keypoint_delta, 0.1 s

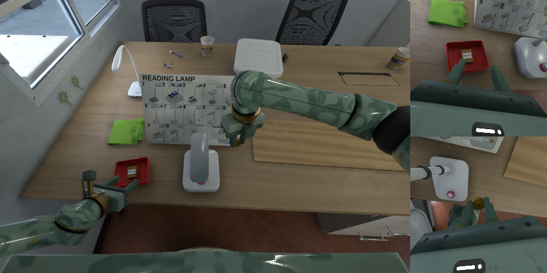R 103 469 323, 0 100 0, 94 0 35, 24. L -271 580 235, 15 64 75, 98 -1 -19, 58. Base. Head 0 54. Camera 682, 0 81 59, 100 0 0

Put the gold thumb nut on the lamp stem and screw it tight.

R475468514524501501471501497 L500500500 E501500
